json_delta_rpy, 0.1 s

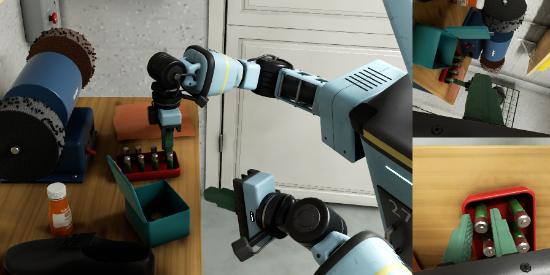R 378 -575 46, 1 0 -100, 23 97 0, 23. L 475 -163 200, 33 -92 -21, 7 -20 98, 0. Camera 854 516 758, -41 -76 -50, -89 46 2

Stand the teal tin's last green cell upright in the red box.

{"right": {"position": {"x": 0.0, "y": 0.0, "z": 7.0}}}
